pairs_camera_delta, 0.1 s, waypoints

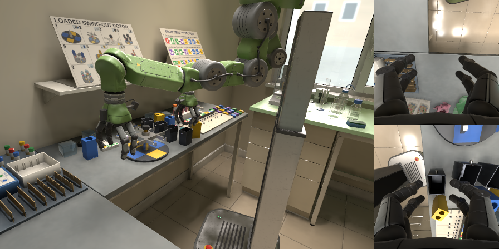R -4 -12 1181, -7 93 35, -82 -25 52, 53, tips 18 -35 146, 18 34 146, -18 35 147, -18 -35 146. L -221 73 729, -7 93 35, 82 25 -51, 87, tips 18 52 147, 18 -51 146, -18 -51 147, -18 51 147. Base. Camera 527, 7 -93 -35

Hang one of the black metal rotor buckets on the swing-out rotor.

R: position x=+0 y=+2 z=+1 grip=+1 thumb thumb_x=+0 thumb_y=+1 thumb_z=+0 index index_x=+0 index_y=-1 index_z=+0 middle middle_x=+0 middle_y=-1 middle_z=+0 ring ring_x=+0 ring_y=+1 ring_z=+0 | L: position x=+0 y=+0 z=+0 rotation rx=+0.0 ry=+0.0 rz=-0.1 grip=+1 thumb thumb_x=+0 thumb_y=+0 thumb_z=+0 index index_x=+0 index_y=-1 index_z=+0 middle middle_x=+0 middle_y=-1 middle_z=+0 ring ring_x=+0 ring_y=+0 ring_z=+0 | base forward=+0 left=+0 turn_left=+0.0
